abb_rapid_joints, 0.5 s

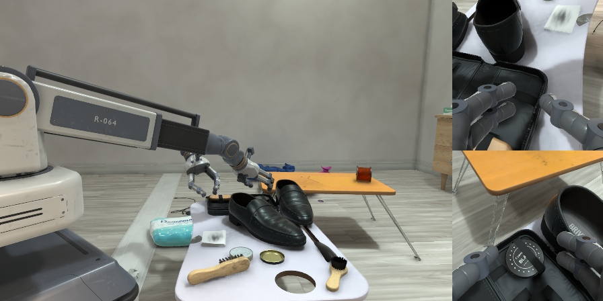R joints 6 76 139 10 -27 68, 778 -223 333, 77 0 -64, 11 -99 13, 61, tips 0 -40 145, 12 39 147, -12 39 147. L joints -10 77 231 50 -87 -29, 624 -118 324, -21 -73 -64, -88 43 -20, 24, tips 0 21 146, 12 -20 146, -12 -20 146. Torso joints 114. Camera -79 -808 608, 75 65 -14, 66 -76 0
T_ROB_R: MoveAbsJ [5.6,76.2,139.1,9.7,-26.5,67.8], vmax, fine, tool0;
T_ROB_R: g_MoveTo 61.1;
T_ROB_R: Set_thumb [0.0,-39.6,145.3];
T_ROB_R: Set_index [11.5,38.7,146.8];
T_ROB_R: Set_middle [-11.5,38.6,146.8];
T_ROB_L: MoveAbsJ [-9.8,77.5,230.6,49.6,-86.8,-28.8], vmax, fine, tool0;
T_ROB_L: g_MoveTo 24.3;
T_ROB_L: Set_thumb [0.0,21.2,145.5];
T_ROB_L: Set_index [11.5,-20.2,146.4];
T_ROB_L: Set_middle [-11.5,-20.2,146.4];
Set_torso [114.0];

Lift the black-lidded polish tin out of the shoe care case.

T_ROB_R: MoveAbsJ [4.9,75.9,144.3,6.9,-26.0,72.5], vmax, fine, tool0;
T_ROB_R: Set_thumb [0.0,-39.6,145.7];
T_ROB_R: Set_index [11.5,38.7,147.0];
T_ROB_R: Set_middle [-11.5,38.7,147.0];
T_ROB_L: g_MoveTo 24.6;
T_ROB_L: Set_thumb [0.0,21.6,145.9];
T_ROB_L: Set_index [11.5,-20.3,147.1];
T_ROB_L: Set_middle [-11.5,-20.3,147.1];
